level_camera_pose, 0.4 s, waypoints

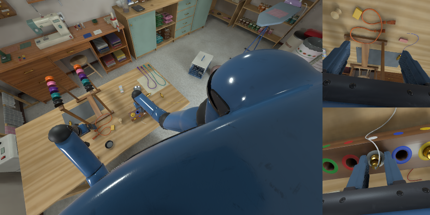R -174 866 446, 1 100 0, -85 1 -53, 31. L -459 653 178, -20 94 28, -81 0 -58, 94. Camera 937, 0 88 47, 100 0 0
R457717362501600500415501447031 L385663294480594528419500442094

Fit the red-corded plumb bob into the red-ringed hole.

R456708361
